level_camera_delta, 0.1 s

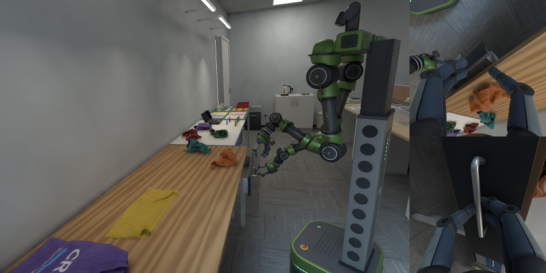R 335 730 1546, -90 38 22, -37 -93 9, 0, tips 0 -4 144, 12 5 145, -12 4 146. L 310 511 1324, -15 98 13, -89 -7 -45, 38, tips 0 28 145, 12 -27 147, -12 -27 147. Base. Camera 1411, -2 27 96, 100 6 0

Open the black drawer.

R544498489500500500500t500519489i500486492m500484491 L501499500500500500501t500500500i500499500m500500500 B500500500
